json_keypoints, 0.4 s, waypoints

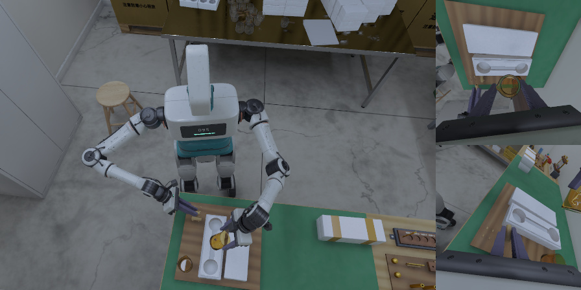R 431 -74 99, 26 67 -69, 94 -2 33, 15. L 593 52 231, 6 -42 -91, 100 2 6, 67. Base. Camera 816 -1 1359, -51 5 -86, 9 100 0
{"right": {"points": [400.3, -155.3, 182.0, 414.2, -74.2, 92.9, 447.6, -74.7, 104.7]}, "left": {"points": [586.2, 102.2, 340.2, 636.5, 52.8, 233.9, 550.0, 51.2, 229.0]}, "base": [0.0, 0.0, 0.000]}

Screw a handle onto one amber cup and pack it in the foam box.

{"right": {"points": [442.7, -148.9, 254.9, 479.2, -81.6, 161.1, 502.1, -72.6, 182.0]}, "left": {"points": [585.8, 101.8, 340.1, 626.9, 52.2, 233.3, 559.1, 51.1, 229.4]}}
